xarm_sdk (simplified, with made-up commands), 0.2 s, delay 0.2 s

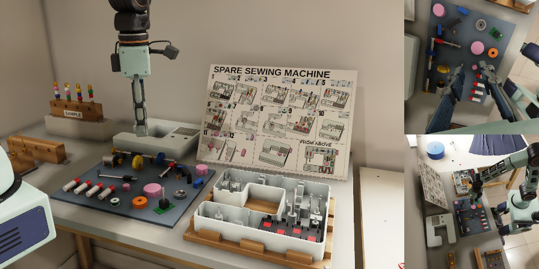R 401 15 182, 0 0 -100, -70 -71 0, 33. Base. Camera -104 -544 449, 74 56 -37, 60 -80 -2
arm.set_servo_cartesian([401.2, 15.4, 182.2, 179.8, -0.1, -44.5])
arm.set_gripper_position(200)
base.move(0.0, 0.0, 0.0)

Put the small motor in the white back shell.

arm.set_servo_cartesian([419.4, 108.3, 147.9, 180.3, -0.2, -64.0])
